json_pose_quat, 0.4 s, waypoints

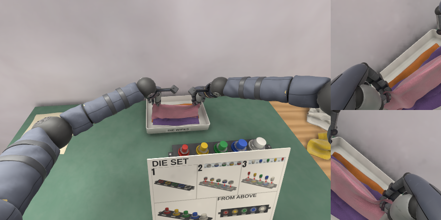R 663 -156 114, -1 7 -100, 98 21 1, 0, tips 17 46 122, 21 58 126, 4 54 125, -13 49 122, -28 51 109. L 651 35 126, 0 -7 -100, -100 6 -1, 0, tips 13 -45 122, 19 -56 125, 4 -55 125, -13 -49 122, -28 -52 110. Base. Head 0 48. Camera 129 0 662, 67 0 -74, 0 -100 0
{"right": {"position": [0.663, -0.156, 0.114], "rotation": [0.025, -0.626, -0.779, -0.026], "gripper": 0.000, "thumb": [0.017, 0.046, 0.122], "index": [0.021, 0.058, 0.126], "middle": [0.004, 0.054, 0.125], "ring": [-0.013, 0.049, 0.122], "little": [-0.028, 0.051, 0.109]}, "left": {"position": [0.651, 0.035, 0.126], "rotation": [0.022, 0.685, -0.728, 0.026], "gripper": 0.000, "thumb": [0.013, -0.045, 0.122], "index": [0.019, -0.056, 0.125], "middle": [0.004, -0.055, 0.125], "ring": [-0.013, -0.049, 0.122], "little": [-0.028, -0.052, 0.110]}, "base": [0.000, 0.000, 0.000], "head": [0.000, 0.839]}

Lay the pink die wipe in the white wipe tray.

{"right": {"position": [0.673, -0.152, 0.091], "rotation": [0.013, -0.625, -0.780, -0.036], "thumb": [0.020, 0.075, 0.104], "index": [0.020, 0.034, 0.115], "middle": [0.005, 0.044, 0.120], "little": [-0.027, 0.051, 0.109]}, "left": {"position": [0.664, 0.039, 0.103], "rotation": [0.009, 0.684, -0.728, 0.037], "thumb": [0.020, -0.074, 0.105], "index": [0.020, -0.035, 0.116], "middle": [0.005, -0.045, 0.120], "ring": [-0.013, -0.050, 0.122]}}
